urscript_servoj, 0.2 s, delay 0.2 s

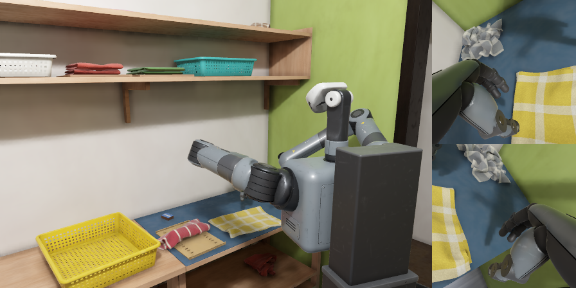R joints 110 51 -112 112 -111 74 -59, 502 -107 91, 2 -1 -100, 83 -56 2, 50, tips 17 14 124, 27 80 125, 6 80 124, -16 80 121. L joints 91 49 -96 88 96 -41 13, 652 53 91, -12 8 -99, -70 71 14, 50, tips 16 -13 124, 27 -80 125, 6 -80 125, -16 -80 121. Torso joints 603. Base. Camera -714 583 663, 94 -26 -20, -27 -96 -2
servoj([1.9255, 0.8976, -1.9557, 1.9603, -1.9299, 1.2872, -1.0223]) # right
rq_move(123) # right
set_thumb([0.017, 0.014, 0.124]) # right
set_index([0.027, 0.080, 0.125]) # right
set_middle([0.006, 0.080, 0.124]) # right
set_ring([-0.016, 0.080, 0.121]) # right
servoj([1.5857, 0.8483, -1.6776, 1.5441, 1.6744, -0.7189, 0.2247]) # left
rq_move(122) # left
set_thumb([0.016, -0.013, 0.124]) # left
set_index([0.027, -0.080, 0.125]) # left
set_middle([0.006, -0.080, 0.125]) # left
set_ring([-0.016, -0.080, 0.121]) # left
set_torso([0.603])
set_base([0.000, 0.000, 0.0000])

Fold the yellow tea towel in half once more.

servoj([1.8996, 0.8275, -1.9328, 1.8863, -1.8751, 1.3392, -0.9594]) # right
rq_move(122) # right
set_index([0.026, 0.079, 0.125]) # right
set_middle([0.006, 0.080, 0.125]) # right
set_ring([-0.015, 0.080, 0.121]) # right
servoj([1.5118, 0.7790, -1.5593, 1.4421, 1.7957, -0.7654, -0.1592]) # left
set_index([0.026, -0.080, 0.125]) # left
set_ring([-0.015, -0.080, 0.121]) # left
set_base([0.000, 0.000, 0.0001])
